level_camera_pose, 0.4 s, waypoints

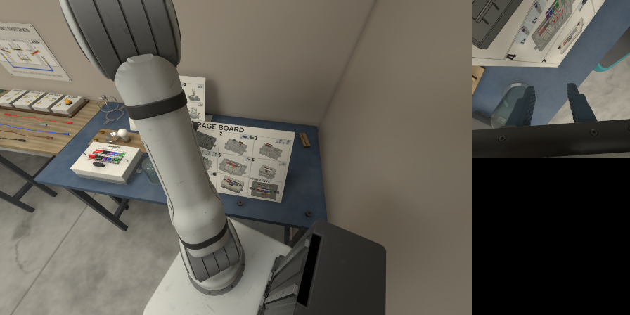R -220 588 455, -1 100 0, 48 1 -88, 42. Base. Head -64 51. Camera 760, 0 78 62, 100 0 0
R445647364499600500548501412042 B500500500 E500500

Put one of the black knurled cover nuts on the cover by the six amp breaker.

R482645359500600500572500431042
